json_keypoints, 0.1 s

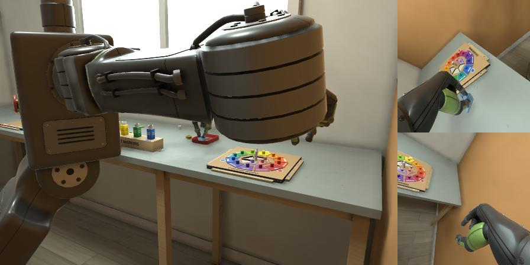R 426 -309 222, 1 0 -100, 100 0 1, 13, tips 15 27 124, 15 67 125, 7 44 74, -10 40 66, -22 39 60. L 530 277 89, 1 2 -100, -45 89 1, 0, tips 15 -35 124, 16 -57 125, 7 -44 65, -10 -41 57, -21 -41 52. Base. Camera -50 -714 372, 48 84 -23, 87 -50 0
{"right": {"points": [425.2, -308.7, 341.7, 409.7, -309.0, 221.5, 442.8, -308.9, 221.8], "thumb": [15.0, 27.1, 124.1], "index": [15.4, 66.7, 125.5], "middle": [6.7, 43.9, 74.2], "ring": [-9.8, 40.4, 65.7], "little": [-21.7, 38.5, 59.6]}, "left": {"points": [528.3, 275.1, 208.9, 525.3, 286.6, 89.0, 534.6, 268.4, 88.8], "thumb": [14.9, -35.3, 124.4], "index": [15.9, -57.3, 125.3], "middle": [6.6, -44.2, 65.3], "ring": [-9.5, -40.9, 57.2], "little": [-21.5, -41.1, 51.7]}, "base": [0.0, 0.0, 0.000]}

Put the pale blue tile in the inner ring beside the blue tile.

{"right": {"points": [425.4, -308.6, 341.7, 410.0, -308.9, 221.6, 442.9, -308.8, 221.9], "thumb": [15.2, 27.0, 124.1], "index": [15.2, 66.3, 125.1], "middle": [6.6, 44.0, 74.3], "ring": [-9.8, 40.4, 65.5], "little": [-21.3, 38.4, 59.1]}, "left": {"points": [542.5, 247.0, 208.7, 536.9, 257.5, 88.9, 551.1, 243.5, 88.6], "thumb": [15.9, -44.9, 121.3], "index": [16.9, -49.0, 122.4], "middle": [6.5, -44.2, 63.0], "ring": [-10.5, -41.8, 56.5], "little": [-21.3, -41.4, 50.9]}}
